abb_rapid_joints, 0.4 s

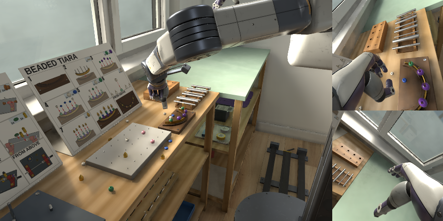R joints 117 78 -92 134 -99 84 -123, 431 -281 356, 0 0 -100, 100 0 0, 96, tips 15 -12 123, 21 106 124, 4 106 125, -13 107 122, -28 104 102. L joints 81 49 -110 95 105 -31 -26, 529 162 49, -10 -5 -99, -50 87 1, 10, tips 18 -29 107, 18 -65 107, 6 -43 74, -10 -40 66, -21 -40 59. Torso joints 707. Base. Camera 113 969 475, 41 -80 -44, -89 -45 -1
T_ROB_R: MoveAbsJ [117.4,77.5,-91.8,134.3,-99.3,83.5,-122.7], vmax, fine, tool0;
T_ROB_R: g_MoveTo 96.0;
T_ROB_R: Set_thumb [14.9,-12.0,123.1];
T_ROB_R: Set_index [21.1,105.7,124.2];
T_ROB_R: Set_middle [3.9,106.3,125.3];
T_ROB_R: Set_ring [-12.5,106.7,121.6];
T_ROB_R: Set_little [-28.1,104.4,102.2];
T_ROB_L: MoveAbsJ [81.3,49.3,-110.0,94.5,105.0,-30.9,-26.4], vmax, fine, tool0;
T_ROB_L: g_MoveTo 9.6;
T_ROB_L: Set_thumb [17.7,-29.4,106.8];
T_ROB_L: Set_index [17.6,-65.0,107.3];
T_ROB_L: Set_middle [5.8,-43.1,73.9];
T_ROB_L: Set_ring [-10.0,-40.0,66.0];
T_ROB_L: Set_little [-21.3,-39.5,59.2];
Set_torso [706.6];
Set_base [0.0,0.0,0.0];

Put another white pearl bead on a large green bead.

T_ROB_R: MoveAbsJ [117.4,77.6,-91.8,134.3,-99.3,83.5,-122.7], vmax, fine, tool0;
T_ROB_L: MoveAbsJ [75.2,43.4,-103.6,85.0,113.6,-37.3,-44.2], vmax, fine, tool0;
T_ROB_L: g_MoveTo 9.5;
T_ROB_L: Set_thumb [17.7,-29.5,106.8];
T_ROB_L: Set_index [17.5,-64.8,107.2];
T_ROB_L: Set_middle [5.7,-43.2,74.1];
T_ROB_L: Set_ring [-10.0,-39.4,65.7];
T_ROB_L: Set_little [-21.1,-39.4,59.2];
Set_base [0.0,-0.1,0.0];
